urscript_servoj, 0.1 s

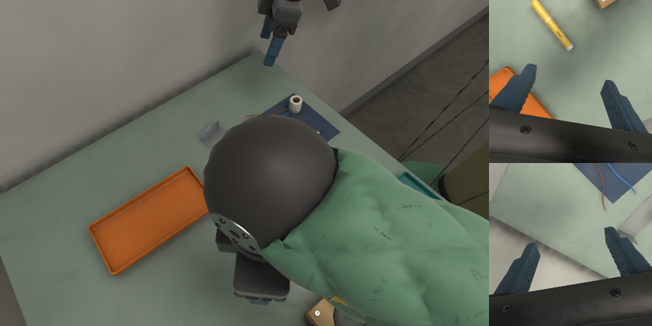R joints 23 21 -34 109 22 -103 41, 722 -119 149, 25 -1 -97, 4 100 0, 78. L joints 48 48 -55 96 63 -93 28, 789 337 198, -1 0 -100, 19 98 0, 78. Torso joints 945. Camera 813 428 586, -3 -51 -86, -100 9 -1
servoj([0.4016, 0.3724, -0.6017, 1.8959, 0.3873, -1.7914, 0.7185]) # right
rq_move(74) # right
servoj([0.8355, 0.8336, -0.9665, 1.6746, 1.1053, -1.6287, 0.4895]) # left
rq_move(75) # left
set_torso([0.945])

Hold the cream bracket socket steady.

servoj([0.3893, 0.3369, -0.6612, 1.8850, 0.2686, -1.7053, 0.7610]) # right
rq_move(88) # right
servoj([0.8441, 0.7671, -1.0023, 1.6697, 1.0682, -1.6259, 0.4356]) # left
rq_move(96) # left
